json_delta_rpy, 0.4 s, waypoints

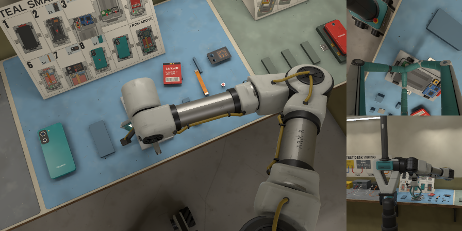R 428 -138 3, 1 0 -100, 100 -2 1, 0, tips 0 -5 167, 6 3 168, -5 3 168. Base. Camera 115 -80 993, 33 -14 -93, -42 -91 -1

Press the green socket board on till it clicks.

{"arm": {"position": {"x": 0.0, "y": 0.0, "z": -12.0}, "rotation": {"roll": -0.1, "pitch": 0.0, "yaw": -0.2}, "thumb": {"thumb_x": 0.0, "thumb_y": 3.3, "thumb_z": -2.1}, "index": {"index_x": -3.7, "index_y": -1.7, "index_z": -1.6}, "middle": {"middle_x": 4.1, "middle_y": -3.0, "middle_z": -2.4}}, "base": {"forward": 0.0, "left": -0.4, "turn_left": 0.0}}
